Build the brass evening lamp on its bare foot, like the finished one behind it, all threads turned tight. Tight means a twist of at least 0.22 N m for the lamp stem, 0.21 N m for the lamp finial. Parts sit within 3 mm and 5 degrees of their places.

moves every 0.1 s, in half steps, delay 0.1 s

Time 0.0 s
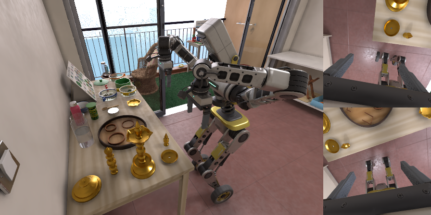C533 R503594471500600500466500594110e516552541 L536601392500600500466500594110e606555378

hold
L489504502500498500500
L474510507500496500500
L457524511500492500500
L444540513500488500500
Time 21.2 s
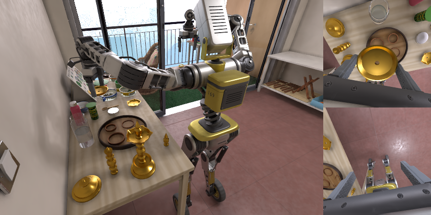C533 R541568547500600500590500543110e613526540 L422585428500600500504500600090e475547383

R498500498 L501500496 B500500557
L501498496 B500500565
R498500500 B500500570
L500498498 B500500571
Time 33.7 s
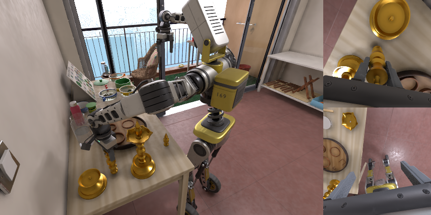C533 R504568526500600500565500576110e572526550 L439639377500600500423500564037e499550353

L483422484502466500500
L473424474502466500500e509496498
L460434465500466500500
L452448457500466502500
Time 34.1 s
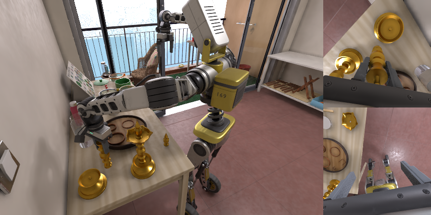C533 R504567526500600500565500576110e572526550 L434624372500600500410500543037e500549352

L445466450500466502500
L444482447500466500500
L452504455498468500500
L466518466498468502500
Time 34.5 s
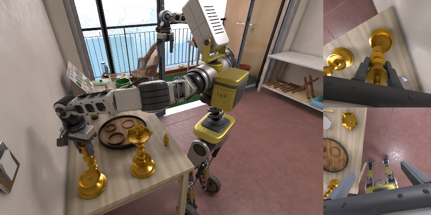C533 R504568526500600500565500576110e572526550 L423620362501600500402500519037e493552354

L481520482500472502500
L493516494500480500500
L500508500500490500500
L502502500
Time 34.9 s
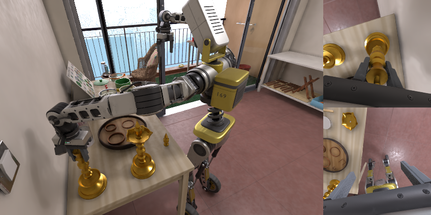C533 R504568526500600500565500576110e572526550 L420624359500600500400500504037e491554355

hold
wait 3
L502494502
hold
hold
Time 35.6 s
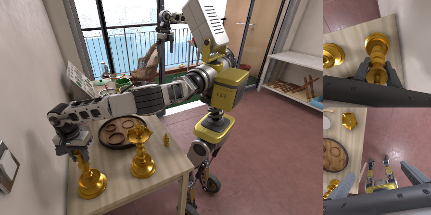C533 R504568526500600500565500576110e572526550 L420625359500600500400500503037e491554355

hold
L500498500
L502504500
L502508500
L500508500
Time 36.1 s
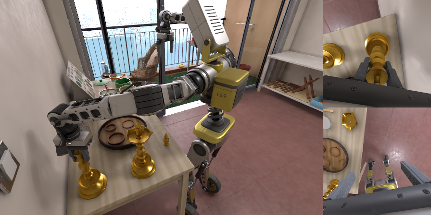C533 R504568526500600500565500576110e572526550 L420626359500600500400500503037e491554355

L500508500
L502508500
L502508500
L500506500
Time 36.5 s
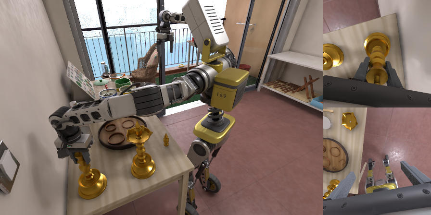C533 R504568526500600500565500576110e572526550 L420629359500600500400500503037e490555355

hold
hold
L502496500500504502500
L502496500500528502500
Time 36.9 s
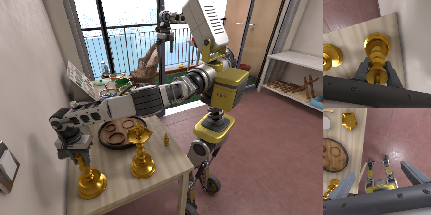C533 R504568526500600500565500576110e572526550 L420629359500600500400500504036e490555355

L502496500500558500500
L502498500500582500500
L502498500500596500500
L502498500500600500500
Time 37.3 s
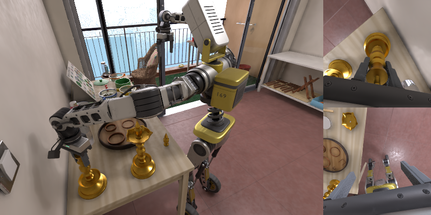C533 R504568527500600500565500576110e572526550 L420629359500600500417500555036e490557354

L502498500500602500500
L502498500500602500500
L502498500500602500500
L502498500500602500500
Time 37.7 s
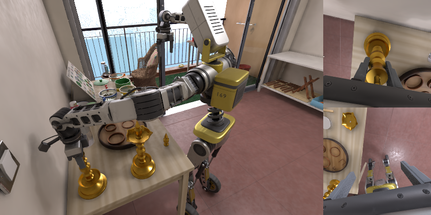C533 R504568527500600500565500576110e572526550 L420629359500600500477500597036e491559353

L502498500500598500500
L502498500500576500500
L502498500500550500500
L502498500500536500500
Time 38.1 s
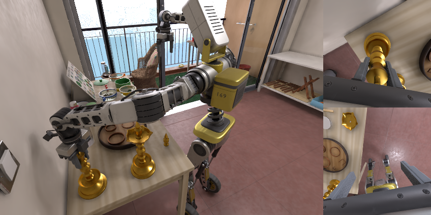C533 R504568527500600500565500576110e572526550 L420629359500600500532500595036e491560353

L502498500500534500500
L502498500500534500500
L502498500500538500500
L502498500500560500500
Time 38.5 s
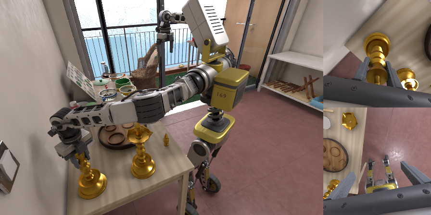C533 R504568527500600500565500576110e572526550 L420629359499600500556500583036e491560353

L502498500500586500500
L502498500500600500500
L502498500500602500500
L502498502500602500500
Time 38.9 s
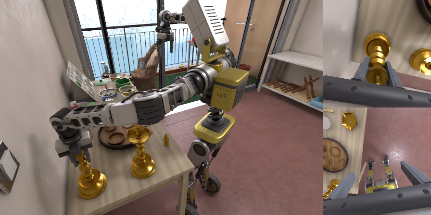C533 R504568526500600500565500576110e572526550 L420629359499600500596500529036e491561352

L502498502500602500500
L502498500500602500500
L502498500500602500500
L502498500498598500500
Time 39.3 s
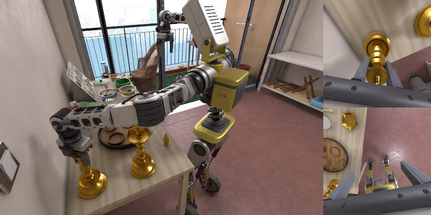C533 R504568527500600500565500576110e572526550 L420629359500600500590500456036e491562352

L502498502498586500500
L502498502500554500500
hold
hold
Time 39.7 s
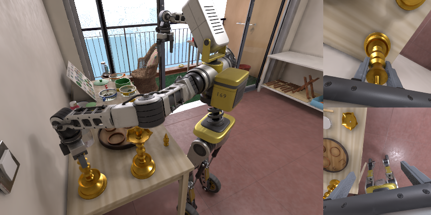C533 R504568526500600500565500576110e572526550 L420629359499600500564500424036e492563352

hold
L500496500500500500500
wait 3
L502500502500480500512
L502500502500456500500
L502500502500428498500
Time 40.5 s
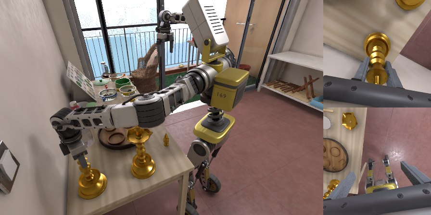C533 R504567527500600500565500576110e572526550 L420629360499600500571500430048e492562352

L500500500500406498500
L500502500500396500500
L500500500500394500500
L500500500500392500500
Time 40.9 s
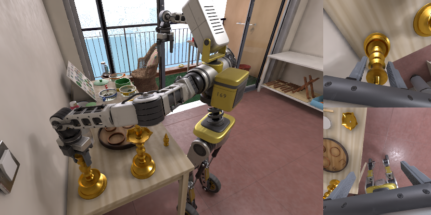C533 R504568527500600500565500576110e572526550 L420629360500600500598500481048e491562352

L500500498500392500500
L500500500500394500500
L500498500500394500500
L500500500500392500500
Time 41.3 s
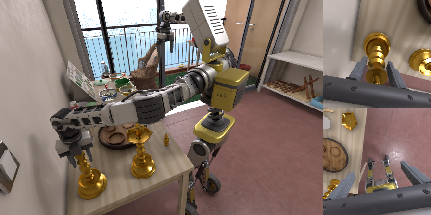C533 R504568527500600500565500576110e572526550 L420629360500600500583500556048e491560353

L500500500500392500500
L500500500500394500500
L500500500500394500500
L500500500500392500500
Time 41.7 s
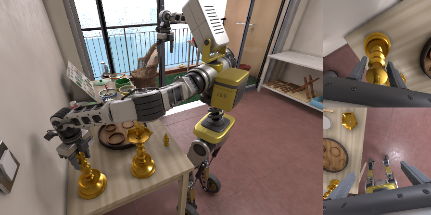C533 R504568527500600500565500576110e572526550 L420629360500600500518500598048e491559353

L500500500500392500500
L500500500500394500500
L500498500500394500500
L500498500500392500500
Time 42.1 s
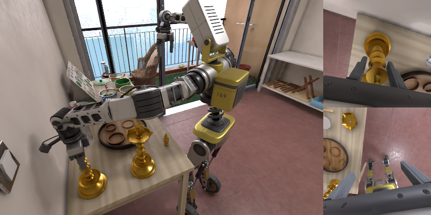C533 R504568527500600500565500576110e572526550 L420629360500600500443500582048e490557354

L500500500500392500500
L500500500500394500500
L500500500500394502500
L500500500500392502500
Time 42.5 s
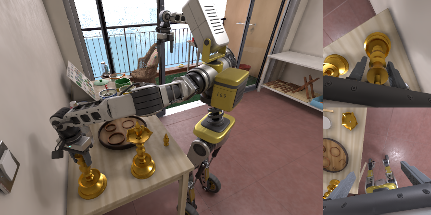C533 R504568527500600500565500576110e572526550 L420629360500600500402500518048e490555355

L500500500500392500500
L500500500500394500500
L500500500500394500500
L500498500500400500500
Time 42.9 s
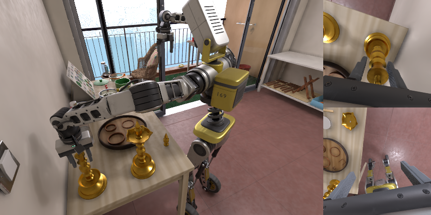C533 R504568527500600500565500576110e572526550 L420629360500600500418500443048e489553356

L500498498500412500500
L500500498500446500500
hold
hold
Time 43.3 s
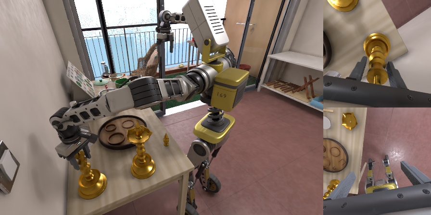C533 R504568527500600500565500576110e572526550 L420629359500600500466500406048e489551358

hold
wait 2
L500502500
hold
hold
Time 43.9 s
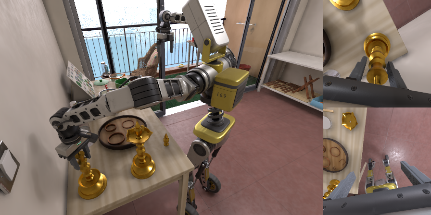C533 R504568527500600500565500576110e572526550 L420629359500600500466500406048e488551357

hold
L500500500500518500460
L500500500500542500460
L500500500500572500460
L500500500500594500490
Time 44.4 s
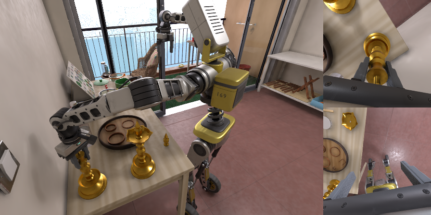C533 R504568527500600500565500576110e572526550 L420629359500600500447500415037e489552357

L500500500500604500490
L500500500500606500490
L500500500500608500500
L502500500500608500500
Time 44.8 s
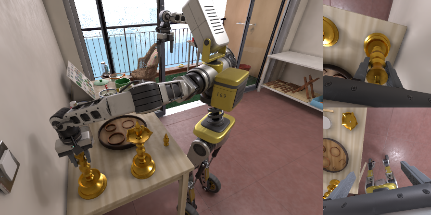C533 R504568527500600500565500576110e572526550 L420629359500600500403500475037e490554355

L502500502500606500500
L502500502500606500500
L502500500500608498500
L502500500500608498500
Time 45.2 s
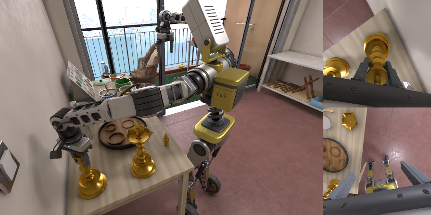C533 R504568526500600500565500576110e572526550 L420629359499600500414500551037e490557354

L502500500500608498500
L502500500500608500500
L502500500500606500500
L502500500500606500500
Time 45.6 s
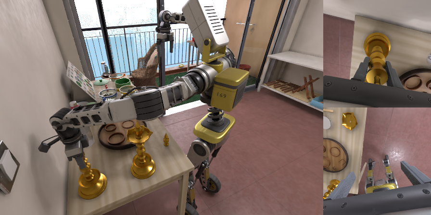C533 R504568527500600500565500576110e572526550 L420629359499600500476500597037e491558353

L502500500500608498500
L502502500500608500500
L502502500500606500500
L502502498500606500500
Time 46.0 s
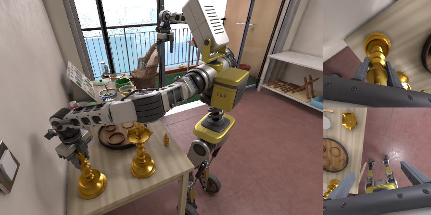C533 R504568527500600500565500576110e572526550 L420629359499600500552500586037e491560353

L502502498498608500500
L502502498498608500500
L502502498498608500500
L502502498500606500500
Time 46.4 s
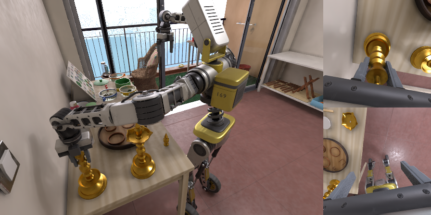C533 R504568527500600500565500576110e572526550 L420630360500600500594500533037e491561353

L502502498500606500500
L502502498500606500500
L502502498500600500500
L500502498500588500500
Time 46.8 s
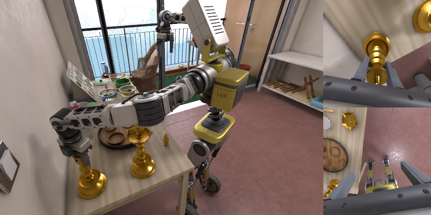C533 R504568527500600500565500576110e572526550 L420630359500600500586500449037e491562352

L500502498500554500500
L500502500500520500500
hold
hold
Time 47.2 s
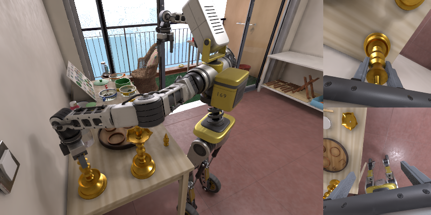C533 R504568527500600500565500576110e572526550 L420630359500600500565500424037e491563352

L500500498500480500511
L500500498500458500500
L500500500500428500500
L500500502500404500500
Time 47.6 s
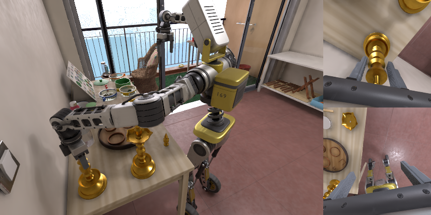C533 R504568527500600500565500576110e572526550 L420630359500600500575500434048e491562352

L500500502500394500500
L500500500500392500500
L500500498500392500500
L500500500500392500500
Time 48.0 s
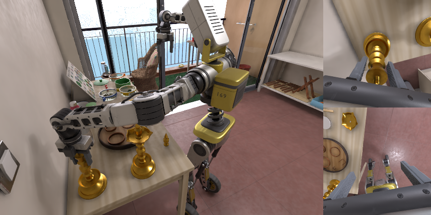C533 R504568527500600500565500576110e572526550 L420630359500600500599500512048e491561353

L500500500500390500500
L500500500500390500500
L500500500500392500500
L500498500500392500500
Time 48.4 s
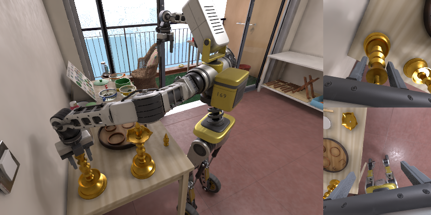C533 R504568527500600500565500576110e572526550 L420630359500600500561500580048e491559353

L500500500500392500500
L500500500500392500500
L500500500500392500500e500500500
L500500500500390500500
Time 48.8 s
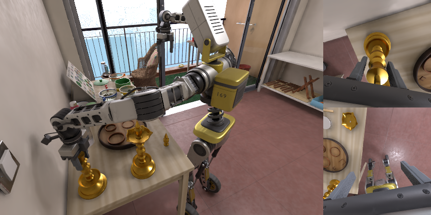C533 R504568527500600500565500576110e572526550 L420630359500600500486500599048e491558354

L500500500500390500500
L500500500500392500500
L500500500500392500500
L500500500500392500500
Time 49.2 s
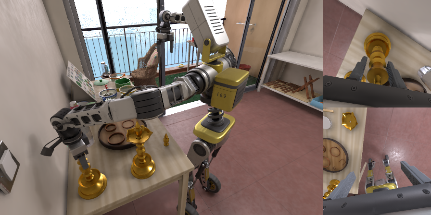C533 R504568527500600500565500576110e572526550 L420630359500600500419500558048e490557354

L500500500500392500500
L500500500500392500500
L500498500500390500500
L500498500500390502500
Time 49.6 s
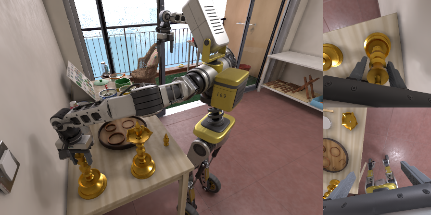C533 R504568527500600500565500576110e572526550 L420630359500600500400500493048e490555355

L500500500500392502500
L500500500500394500500
L500500500500400500500
L498500500500412500500
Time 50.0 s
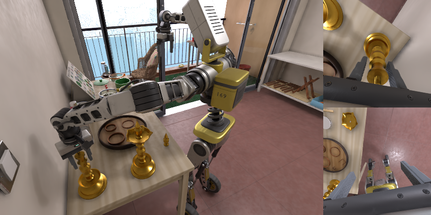C533 R504568527500600500565500576110e572526550 L420630359500600500443500418048e489552357

L500500502500446500500
L500500500500480500500
hold
hold
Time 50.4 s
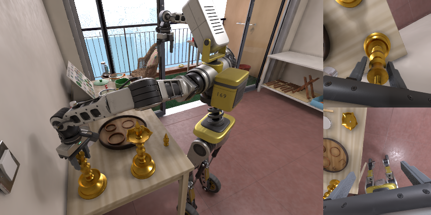C533 R504568527500600500565500576110e572526550 L420630360500600500473500404048e489551357

L500500500500520500460
L500500500500542500460
L500502500500572500460
L500502500500590500490
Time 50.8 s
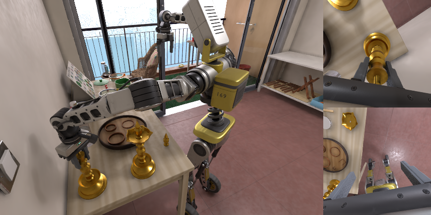C533 R504568527500600500565500576110e572526550 L420630359500600500459500409037e489552357

L500502500500576500490
L500502502500552500490
L502502502500540500500
L502502502500536500500
